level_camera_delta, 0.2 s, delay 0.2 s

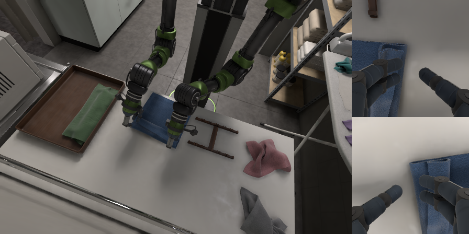R -131 707 358, -7 99 -13, 48 15 87, 22, tips 0 -19 145, 12 20 146, -12 19 146. L 49 705 270, -6 99 -15, -37 -16 -92, 22, tips 0 20 145, 12 -19 146, -12 -20 147. Base. Camera 1628, 8 87 48, 100 -9 0

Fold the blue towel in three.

R487515470529500483502t500498501i500500501m500501501 L488513469532500488502t500501500i500499500m500500500 B500500500
